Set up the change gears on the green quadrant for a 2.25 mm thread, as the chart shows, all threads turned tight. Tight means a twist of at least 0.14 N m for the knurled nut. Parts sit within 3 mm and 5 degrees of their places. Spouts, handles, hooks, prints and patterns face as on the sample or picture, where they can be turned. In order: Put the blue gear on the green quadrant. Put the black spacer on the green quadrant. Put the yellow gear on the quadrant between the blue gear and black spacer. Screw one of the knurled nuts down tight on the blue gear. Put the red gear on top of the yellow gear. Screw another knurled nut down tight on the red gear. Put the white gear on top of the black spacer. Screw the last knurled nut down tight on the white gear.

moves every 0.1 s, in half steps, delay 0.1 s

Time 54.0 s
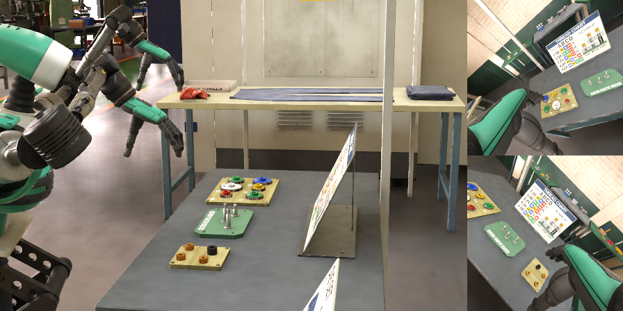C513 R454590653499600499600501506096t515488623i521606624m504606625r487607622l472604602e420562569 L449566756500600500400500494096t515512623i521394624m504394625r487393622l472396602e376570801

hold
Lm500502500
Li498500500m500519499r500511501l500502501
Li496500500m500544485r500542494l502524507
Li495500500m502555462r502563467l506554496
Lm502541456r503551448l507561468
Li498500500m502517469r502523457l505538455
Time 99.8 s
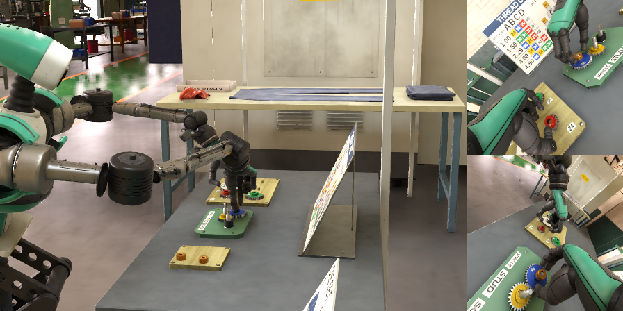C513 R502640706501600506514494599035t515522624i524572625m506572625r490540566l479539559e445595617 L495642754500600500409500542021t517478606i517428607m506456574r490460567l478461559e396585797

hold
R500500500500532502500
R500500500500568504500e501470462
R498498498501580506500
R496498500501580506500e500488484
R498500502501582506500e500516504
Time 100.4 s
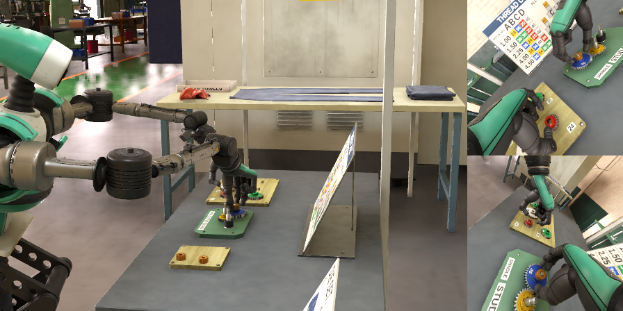C513 R502640706501600505551495586035t515522624i524572625m506572625r490540566l479539559e445590611 L495642754500600500409500542021t517478606i517428607m506456574r490460567l478461559e396585797

R500502502501592506500
R502496502501598506500
R509500507496570503500
R520502515488530503500
R518502516488508503500
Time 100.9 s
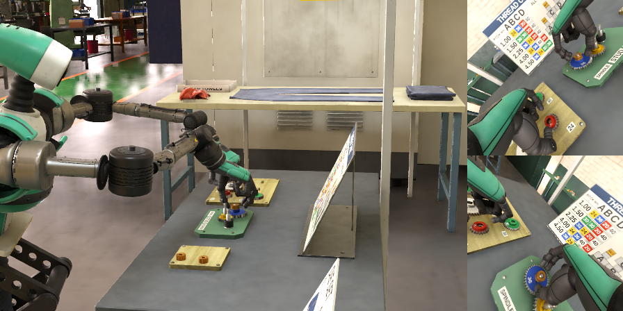C513 R502640707501600504596498527035t515522624i524572625m506572625r490540566l479539559e445591619 L495642754500600500409500542021t517478606i517428607m506456574r490460567l478461559e396585797

R508500517
R508500515498500500500t501505500
R510500513t501507499
R515500508t500508499
R518500502t499509499
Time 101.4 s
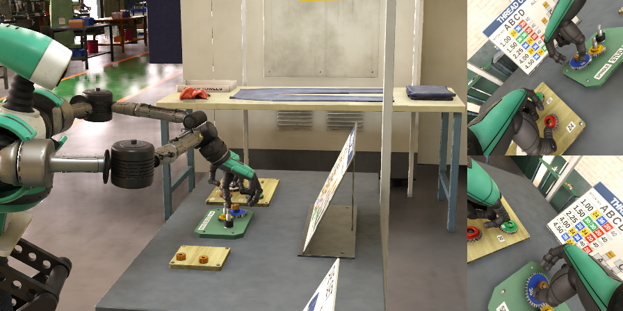C513 R505641711500600498597501524041t516516625i524572625m506572625r490540566l479539559e445590628 L495642754500600500409500542021t517478606i517428607m506456574r490460567l478461559e396585797

R519500492t498509499
R518500486t496507499
R515500480t494508499
R511500475t492509499
R505502472t489509499
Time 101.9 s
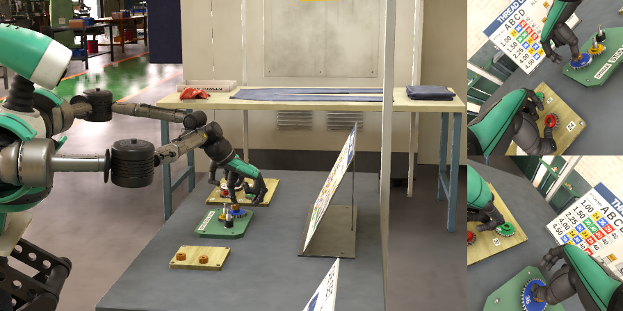C513 R509640711500600499597501524037t523520625i524572625m506572625r490540566l479539559e445591629 L495642754500600500409500542021t517478606i517428607m506456574r490460567l478461559e396585797

R504502470t487508499
R501492472498486500500
R499482476498472500500t483504499e503490462
R482480480498464500500t479501499e503490456
R460488483498458500500t477497499e500498450
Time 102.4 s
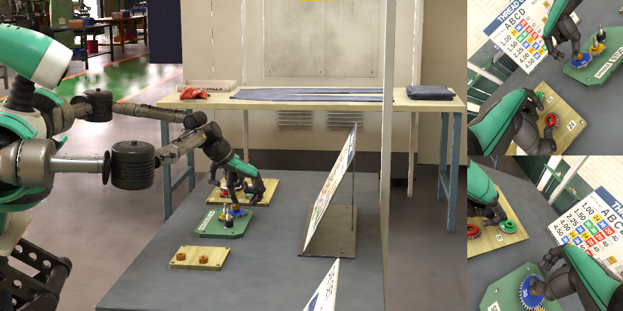C513 R507640709500600499595500530029t529528624i524572625m506572625r490540566l479539559e446590624 L495643755500600500409500542021t517478606i517428607m506456574r490460567l478461559e396585797

R461498489500440502500t476495498e498510453
R480500500500416504500t498494500e496516469
R496502502500406504500t507495501e499520492
R500500502502406502500t510496502e501516512
R500502500504416498500t506498501
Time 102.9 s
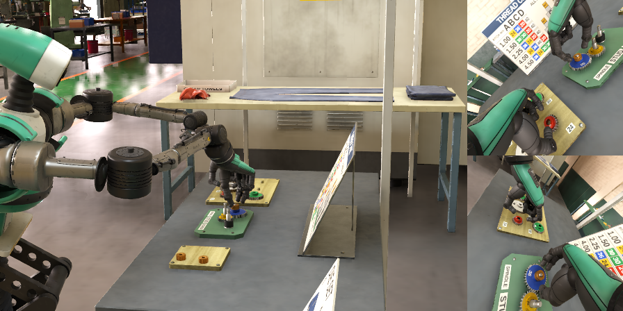C513 R501638706499600498565502576033t506524623i524572625m506572625r490540566l479539559e445592615 L495642753500600500410500543021t517478606i517428607m506456574r490460567l478461559e396585797

R500510496510438497500
R501518494512464497500
R500510496508484499500
hold
hold
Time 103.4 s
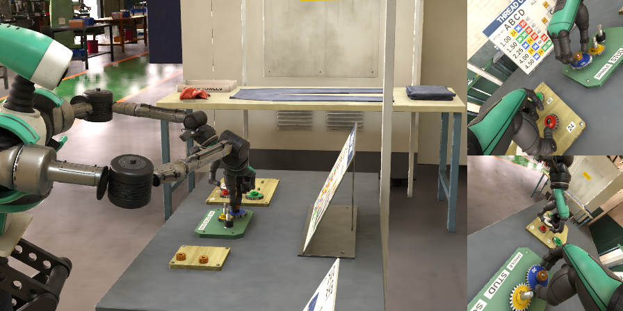C513 R501641706500600505513495599036t514521624i524572625m506572625r490540566l479539559e445598619 L495642754500600500409500542021t517478606i517428607m506456574r490460567l478461559e396585797

R500500500500502500500t501501500m500499500 L500504500
R500502500500504498500t501505500i500496500m500496500 L500508500
R500502500500506498500 L500510502
R500500500500506500500i500496500m500496500 L500508502
R500498500500506500500t500503500i500496500m500496500 L500508502
